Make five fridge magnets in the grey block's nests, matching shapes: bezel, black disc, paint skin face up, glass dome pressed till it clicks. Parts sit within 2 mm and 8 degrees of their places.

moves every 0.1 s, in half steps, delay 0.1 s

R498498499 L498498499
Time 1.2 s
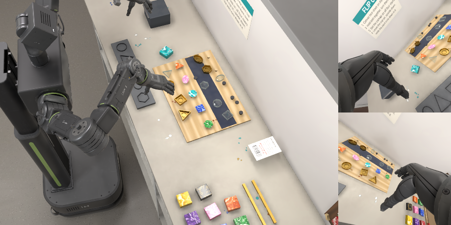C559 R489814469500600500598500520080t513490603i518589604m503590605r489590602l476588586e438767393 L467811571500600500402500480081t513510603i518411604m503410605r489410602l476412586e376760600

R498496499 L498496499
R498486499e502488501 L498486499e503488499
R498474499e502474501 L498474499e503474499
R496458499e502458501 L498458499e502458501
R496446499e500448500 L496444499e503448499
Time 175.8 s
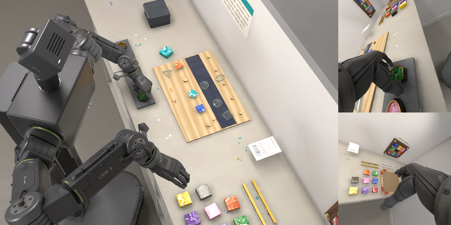C559 R501771364500600500597500476080t513490603i518589604m503590605r489590602l476588586e423723317 L469876504497600498422499563025t514486591i514435592m506463559r492465552l482466547e389799538

hold
Li500500499l500500501
L501490498r500500501l500500501e496504494
L508474497e491512486
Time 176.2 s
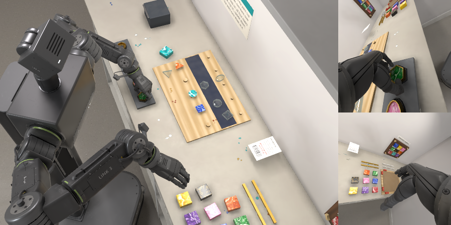C559 R501771364500600500597500476080t513490603i518589604m503590605r489590602l476588586e423723317 L469876504497600498422499563024t514486591i514435591m506463562r492465554l482466548e389799538

L521464495500494500500t499502500i499497500r500501502l501501502e485530471
L535470492500484500500e486558452
L553480486501472498500e499578442
L571492482501462498500t500501500e518592436
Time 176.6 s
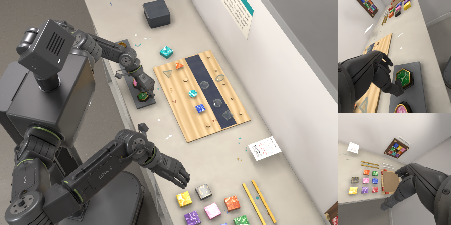C559 R501771364500600500597500476080t513490603i518589604m503590605r489590602l476588586e423723317 L472872503497600498420499560027t513488591i513433591m506463562r492466556l482467550e387803534

L586496477501456498500
L595498476500452500500
L597496475503452499500e568586445
L597496475503452499500
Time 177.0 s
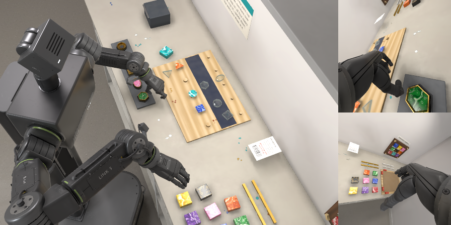C559 R501771363500600500597500476080t513490603i518589604m503590605r489590602l476588586e423723317 L488871499498600497407499536028t513489591i513432591m506463562r492466556l482467550e395821522

L597496475503452499500
L597498475501452498500
L597496475503452499500
L597498475503452499500
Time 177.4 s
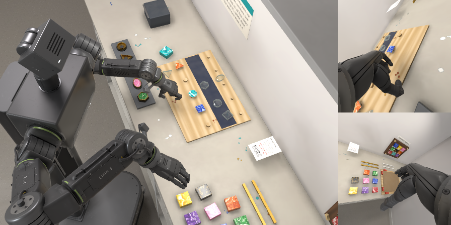C559 R501771363500600500597500476080t513490603i518589604m503590605r489590602l476588586e423723317 L502871496499600498401499513028t513489591i513432591m506463562r492466556l482467550e404831515

L598496473503452499500
L598498473503452499500
L595498474503452499500e600524440
L591498475503452499500e599510459
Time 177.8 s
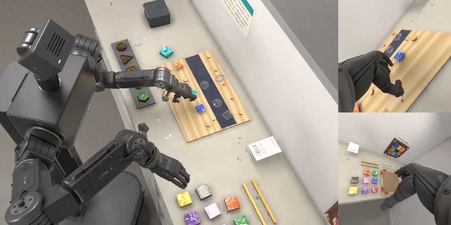C559 R501771363500600500597500476080t513490603i518589604m503590605r489590602l476588586e423723317 L518871492499600499401499487028t513489591i513432591m506463562r492466556l482467550e420839501

L581500480503458499500e589504468
L568508483501466498500e573500472
L549518489501476498500e553498480
L530528494e530498488
